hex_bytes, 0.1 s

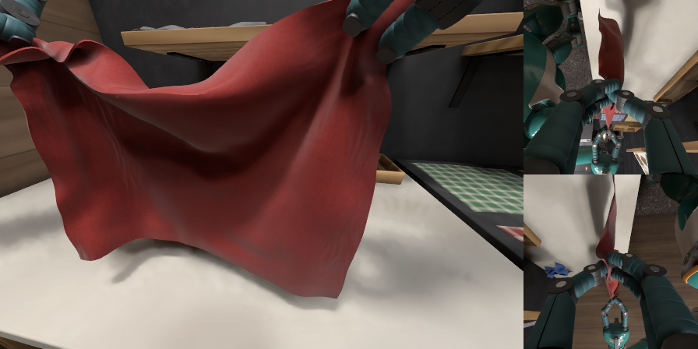R 65 -31 115, -55 83 10, -17 0 -98, 0, tips 0 -9 146, 12 4 147, -12 6 148. L -185 -31 159, 49 87 -8, 16 -1 99, 0, tips 0 4 144, 12 4 143, -12 -3 147. Base. Head 10 28. Camera 239, 0 47 88, 100 0 0

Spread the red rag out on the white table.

8457FE86680982F7FBFFF80080080080080080080080080084C80086C7E982280CFFF800800800800800800800800800800800800800800
